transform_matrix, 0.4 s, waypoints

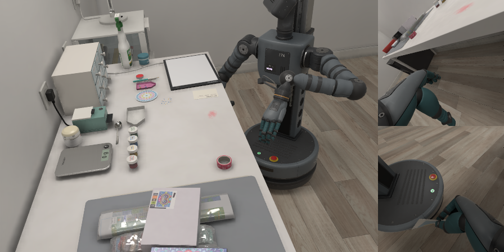R 201 -187 322, -57 -15 -81, 32 87 -38, 0, tips 14 40 126, 17 52 126, 6 45 63, -10 43 56, -22 42 51. L 477 150 649, 0 0 -100, -100 0 0, 96, tips 15 12 123, 21 -106 124, 4 -106 125, -13 -107 122, -28 -104 102. Camera 1471 609 1459, -61 -54 -58, -61 78 -9
right matrix: -0.759 0.315 -0.569 0.201 0.474 0.867 -0.152 -0.187 0.446 -0.385 -0.808 0.322; gripper: 0.000; thumb: 0.014 0.040 0.126; index: 0.017 0.052 0.126; middle: 0.006 0.045 0.063; ring: -0.010 0.043 0.056; little: -0.022 0.042 0.051
left matrix: 0.001 -1.000 -0.002 0.477 -1.000 -0.001 0.001 0.150 -0.001 0.002 -1.000 0.649; gripper: 0.096; thumb: 0.015 0.012 0.123; index: 0.021 -0.106 0.124; middle: 0.004 -0.106 0.125; ring: -0.013 -0.107 0.122; little: -0.028 -0.104 0.102

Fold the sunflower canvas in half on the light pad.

right matrix: -0.578 0.604 -0.549 0.185 0.719 0.694 0.007 -0.184 0.385 -0.391 -0.836 0.314; thumb: 0.016 0.056 0.120; index: 0.019 0.037 0.120; middle: 0.006 0.044 0.063; little: -0.021 0.042 0.051
left matrix: 0.001 -1.000 -0.002 0.477 -1.000 -0.001 0.002 0.150 -0.002 0.002 -1.000 0.649
